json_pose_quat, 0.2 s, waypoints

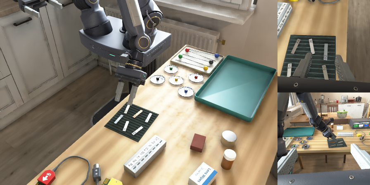R 381 -92 297, -3 98 -17, 100 4 4, 110. L 459 358 72, 66 13 -74, 7 -99 -10, 47. Camera 987 819 689, -62 -46 -64, -58 81 -2
{"right": {"position": [0.381, -0.092, 0.297], "rotation": [0.453, -0.523, -0.559, -0.457], "gripper": 0.110}, "left": {"position": [0.459, 0.358, 0.072], "rotation": [0.062, -0.932, -0.015, -0.357], "gripper": 0.047}}

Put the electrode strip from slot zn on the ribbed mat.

{"right": {"position": [0.380, -0.092, 0.297], "rotation": [0.452, -0.523, -0.559, -0.457]}, "left": {"position": [0.444, 0.358, 0.101], "rotation": [0.091, -0.942, 0.003, -0.322], "gripper": 0.080}}
